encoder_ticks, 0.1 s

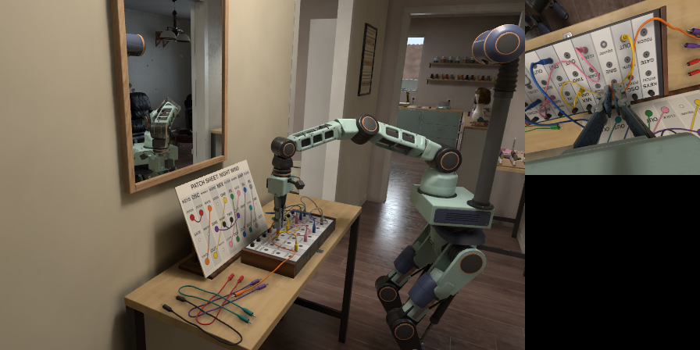R joints -9 68 41 43 -39 78 58, 662 260 916, 1 -1 -100, 38 93 -1, 5. Torso joints 359. Base. Camera 622 1502 1450, 8 -96 -28, -99 -9 3
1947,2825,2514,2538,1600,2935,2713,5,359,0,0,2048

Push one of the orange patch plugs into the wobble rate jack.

1946,2826,2513,2542,1601,2930,2716,0,359,0,0,2048
